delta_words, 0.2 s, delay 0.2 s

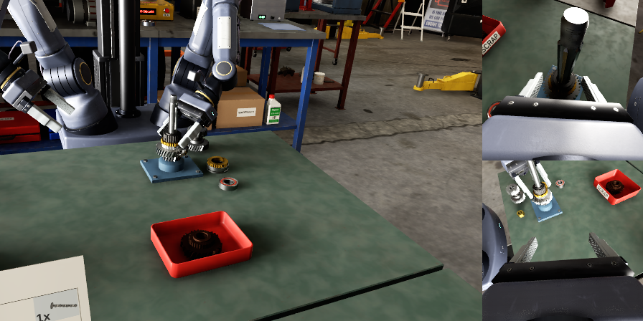R -377 395 980, 76 64 7, 10 0 -100, 105. L -134 465 1085, -54 64 -54, -71 0 70, 78. Base. Camera 1362, 4 43 90, 100 -10 0

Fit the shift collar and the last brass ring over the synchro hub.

R right 0 L right 19 up 13 away 17 tipaway 0 open 3 B500500500
